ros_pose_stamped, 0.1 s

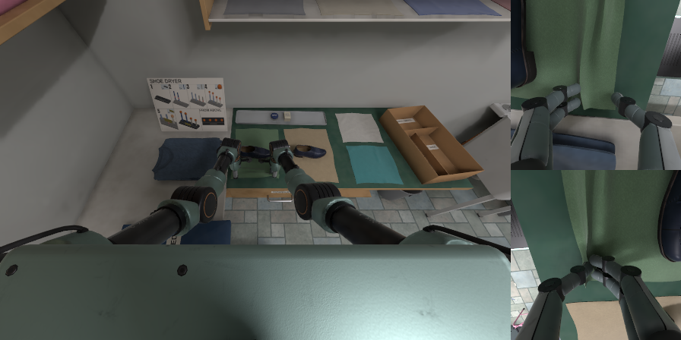R 571 -97 19, 9 0 -100, 100 0 9, 0, tips 0 -12 146, 12 -1 146, -12 0 146. L 568 99 28, 7 0 -100, -100 0 -7, 44, tips 0 31 145, 12 -30 147, -12 -31 146. Base. Head 0 60. Camera 121 0 827, 49 0 -87, 0 -100 0
right_pose: {position: {x: 0.5711, y: -0.0974, z: 0.0188}, orientation: {x: 0.707, y: 0.706, z: 0.032, w: 0.029}}
right_gripper: {position: 0.0000}
right_thumb: {thumb_x: 0.0000, thumb_y: -0.0120, thumb_z: 0.1462}
right_index: {index_x: 0.0115, index_y: -0.0010, index_z: 0.1459}
right_middle: {middle_x: -0.0115, middle_y: -0.0001, middle_z: 0.1463}
left_pose: {position: {x: 0.5681, y: 0.0993, z: 0.0284}, orientation: {x: -0.707, y: 0.707, z: -0.024, w: 0.026}}
left_gripper: {position: 0.0437}
left_thumb: {thumb_x: 0.0000, thumb_y: 0.0308, thumb_z: 0.1452}
left_index: {index_x: 0.0115, index_y: -0.0296, index_z: 0.1469}
left_middle: {middle_x: -0.0115, middle_y: -0.0305, middle_z: 0.1465}
base: {forward: 0.0000, left: 0.0000, turn_left: 0.000}
head: {pan: 0.000, tilt: 1.052}

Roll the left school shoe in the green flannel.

right_pose: {position: {x: 0.5711, y: -0.0975, z: 0.0180}, orientation: {x: 0.707, y: 0.706, z: 0.032, w: 0.030}}
right_thumb: {thumb_x: 0.0000, thumb_y: 0.0158, thumb_z: 0.1305}
right_index: {index_x: 0.0115, index_y: -0.0195, index_z: 0.1359}
right_middle: {middle_x: -0.0115, middle_y: -0.0194, middle_z: 0.1353}
left_pose: {position: {x: 0.5664, y: 0.0981, z: 0.0267}, orientation: {x: -0.707, y: 0.707, z: -0.008, w: 0.010}}
left_gripper: {position: 0.0439}
left_thumb: {thumb_x: 0.0000, thumb_y: 0.0309, thumb_z: 0.1452}
left_index: {index_x: 0.0115, index_y: -0.0300, index_z: 0.1469}
left_middle: {middle_x: -0.0115, middle_y: -0.0302, middle_z: 0.1464}
head: {pan: -0.002, tilt: 1.052}
